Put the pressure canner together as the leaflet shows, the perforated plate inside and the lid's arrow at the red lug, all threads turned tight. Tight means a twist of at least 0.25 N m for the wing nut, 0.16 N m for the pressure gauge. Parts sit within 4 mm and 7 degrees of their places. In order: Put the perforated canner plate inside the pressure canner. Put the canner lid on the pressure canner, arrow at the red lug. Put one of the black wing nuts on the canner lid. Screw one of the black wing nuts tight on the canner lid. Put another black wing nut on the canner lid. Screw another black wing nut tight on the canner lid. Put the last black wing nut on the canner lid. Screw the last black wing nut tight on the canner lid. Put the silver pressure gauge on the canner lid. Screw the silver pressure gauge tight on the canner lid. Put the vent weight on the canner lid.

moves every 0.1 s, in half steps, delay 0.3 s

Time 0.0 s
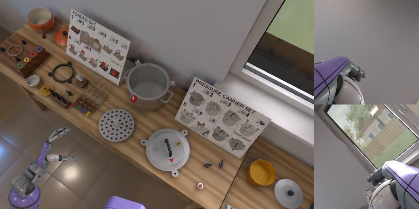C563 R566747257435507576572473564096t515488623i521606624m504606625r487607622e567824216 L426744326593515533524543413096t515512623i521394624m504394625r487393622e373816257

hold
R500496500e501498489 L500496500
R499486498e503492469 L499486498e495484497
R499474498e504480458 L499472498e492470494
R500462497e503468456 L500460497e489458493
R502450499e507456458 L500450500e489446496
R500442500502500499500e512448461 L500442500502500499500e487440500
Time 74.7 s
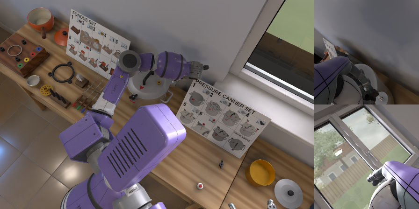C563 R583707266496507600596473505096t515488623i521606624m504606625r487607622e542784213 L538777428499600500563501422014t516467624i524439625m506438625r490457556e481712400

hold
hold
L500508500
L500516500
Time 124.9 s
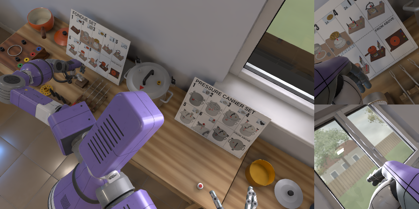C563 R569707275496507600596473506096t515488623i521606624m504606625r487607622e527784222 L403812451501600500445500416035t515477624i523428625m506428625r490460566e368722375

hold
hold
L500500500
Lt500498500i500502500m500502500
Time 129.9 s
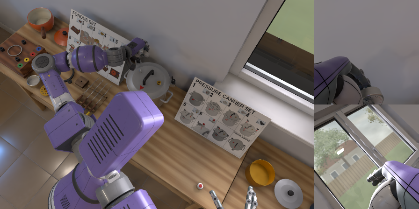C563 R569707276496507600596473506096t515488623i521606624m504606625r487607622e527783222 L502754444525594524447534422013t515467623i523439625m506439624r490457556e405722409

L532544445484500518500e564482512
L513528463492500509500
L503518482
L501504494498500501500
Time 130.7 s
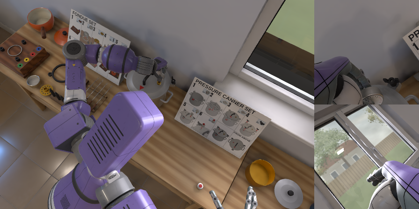C563 R569707276496507600596473506096t515488623i521606624m504606625r487607622e527783223 L517767425503600502442503418013t515467623i523439625m506439624r490457556e426716415

L500514500
L500516500
L500516500
L499512498
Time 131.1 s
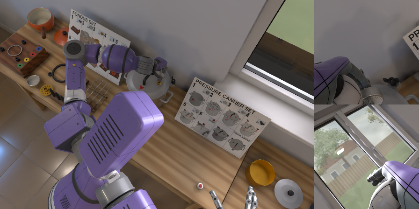C563 R569707275496507600596473506096t515488623i521606624m504606625r487607622e527783222 L517768425503600502442503418013t515466624i523439625m506438625r490457556e426717415

L499512498
hold
hold
hold
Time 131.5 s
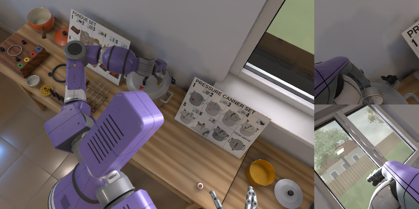C563 R569707275496507600596473506096t515488623i521606624m504606625r487607622e527783223 L517771425503600502442503418013t515466624i523439625m506438625r490457556e426718415

hold
L500502500
L500506500500504500500
L500506500500520500500
L500502500500542500500
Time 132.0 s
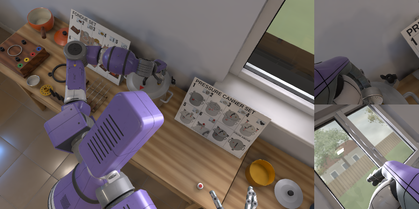C563 R569707275496507600596473506096t515488623i521606624m504606625r487607622e527783223 L517772425503600502442503418013t514466624i523439625m506438625r490457556e426718415

L498502501500564500500t502483494m499509496
L498502501500576500500
L497502500500582500500
L498502501500584500500
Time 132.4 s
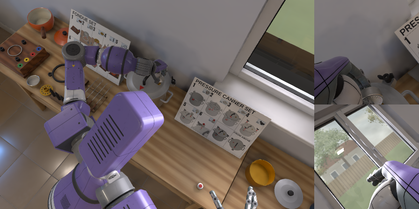C563 R569707275496507600596473506096t515488623i521606624m504606625r487607622e527783223 L517772425503600502422503437013t515466624i523439625m506438625r490457556e421719414

L498502501499578498500e504498502
L498502501499568498500
L500500500499544498500
L500500500500520500500
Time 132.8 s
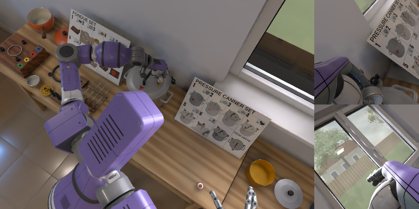C563 R569707275496507600596473506096t515488623i521606624m504606625r487607622e527784222 L517772425503600500401503489013t515466624i523438625m506439625r490457556e418720413

hold
hold
L500502500t500487495i499508497m500506497
Lt500495498i500503499m500503499
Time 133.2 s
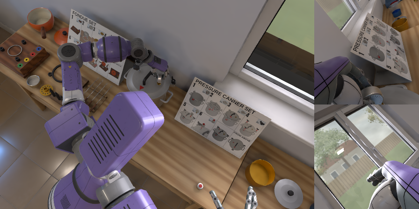C563 R569707275496507600596473506096t515488623i521606624m504606625r487607622e528784222 L517772425503600499400504509013t516466624i523438625m506439625r490457556e420720414

Lt500501500i500499500m500499500
Lt500501500i500499500m500499500
Lt500501500i500498500m500498500
Lt500502500i500498500m500498500
Lt500506500i500495500m500495500r500500501
Lt500511500i500490500m500489500r500502505
Lt500516500i500485500m500485500r500503506
Lt500514500i500487500m500487500r500502507
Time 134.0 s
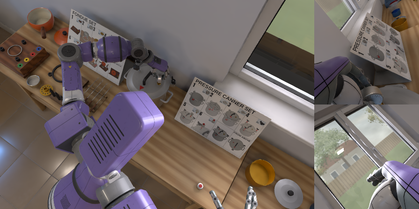C563 R569707275496507600596473506096t515488623i521606624m504606625r487607622e528784222 L517773425503600499400503509019t516469624i523435625m506436625r490457556e420720414

Lr500501505
hold
Lm501499500r500500502
hold
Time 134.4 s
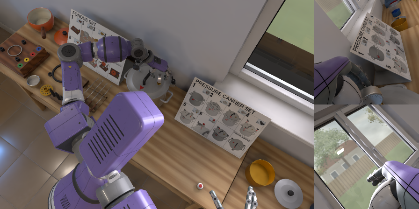C563 R569707275496507600596473506096t515488623i521606624m504606625r487607622e528784222 L517773425503600499400503509053t515487624i523419625m506419625r490460564e420720414

L501500502
L516500516501498504500
L533502530502498506500
L542502532501496504500
L546502527501494502500
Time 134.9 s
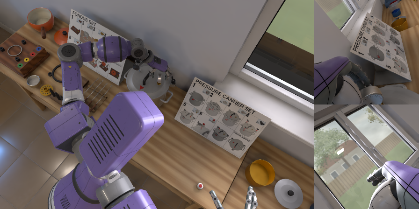C563 R569707275496507600596473506096t515488623i521606624m504606625r487607622e528784222 L517773426503600499400503509055t515488624i523418625m507418625r490460566e421720414

L545500510501492502500
L545500494502490499500t499498500
L539500478502488499500e526486500
L529500466500486500500
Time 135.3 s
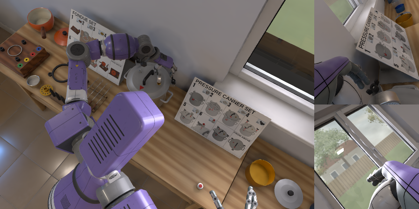C563 R569707276496507600596473506096t515488623i521606624m504606625r487607622e528784222 L526773431500600500400500505057t516490624i523418625m507418625r490460566e432719415

L511498457500484500500t501497501
L493504457500482500500t503497501
L472502463500480500500
L460502476500480500500t504502500
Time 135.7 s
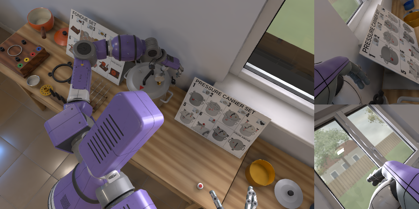C563 R569707276496507600596473506096t515488623i521606624m504606625r487607622e527783223 L533773426500600500400500495055t511488624i523418625m507418625r490460566e436717415

L451502494500478500500t503504500
L451502512500478500500
L456502529500476500500t500505500
L465500542500476500500t498504500
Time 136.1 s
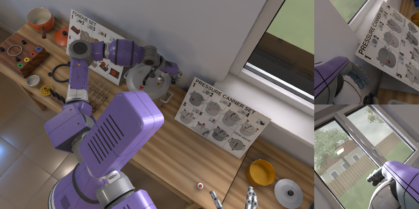C563 R569707275496507600596473506096t515488623i521606624m504606625r487607622e527783223 L526773421500600500402500481052t517485625i523418625m507418625r490460566e428717415

L482500551500474500500t497504500
L499500555500474500500t496503500
L518500550500474500500e527486504
L530500543500472500500t496499500
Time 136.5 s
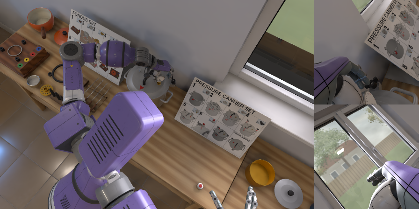C563 R569707275496507600596473506096t515488623i521606624m504606625r487607622e527783223 L519773428500600500407500464057t518490625i523418625m507418625r490460566e421718414

L540500524500472500500t497497500
L542502507500472500500t498496500
L538500489502472499500t500495500
L529500476502472499500t502495500
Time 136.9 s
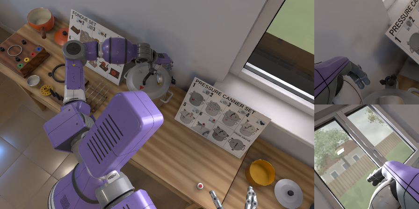C563 R569706275496507600596473506096t515488623i521606624m504606625r487607622e527783223 L523773436500600500415500448060t514493625i523418625m507418625r490460566e429716415

L515500462501470502500t504496500
L499502454501470502500t505498500
L478502458500470500500t505502500
L462502467500470500500t503503500
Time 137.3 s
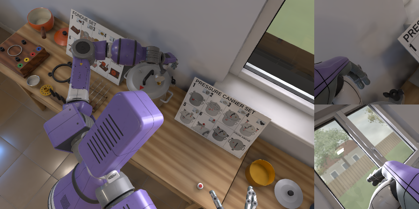C563 R569707276496507600596473506096t515488623i521606624m504606625r487607622e527783223 L530773434501600500427500432054t510487624i523418625m507418625r490460566e437714415

L450500484500472500500t501504500
L446500498500472500500t500505500e470498499
L449500517500474500500t498505500
L453502531498472501500
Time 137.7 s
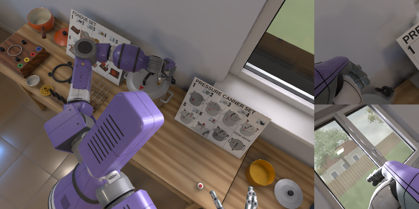C563 R569707275496507600596473506096t515488623i521606624m504606625r487607622e527783223 L523773427501600500445501416052t518486624i523418625m507418625r490460566e434715415

L468500542500474503500t496503500
L484502550501476502500t496500500
L503500547500476500500t496498500
L519500542500476500500t497496500
